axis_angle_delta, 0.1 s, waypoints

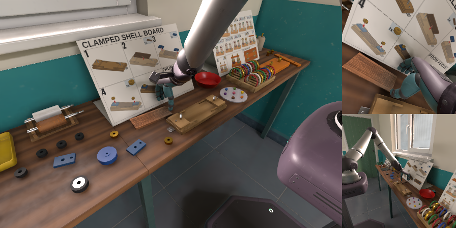R 563 114 46, 0 0 -100, 99 -11 0, 63, tips 15 8 125, 21 86 126, 4 86 125, -12 87 122, -28 88 109. Base. Camera 125 452 446, 59 -50 -64, -63 -77 2

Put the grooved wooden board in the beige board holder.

position: 0.1 0.4 0.0; thumb: 0.0 0.0 0.0; index: 0.0 0.0 -0.1; middle: 0.0 -0.1 0.0; ring: 0.0 0.1 0.0; little: 0.0 0.0 0.0
base: 0.0 0.0 0.0
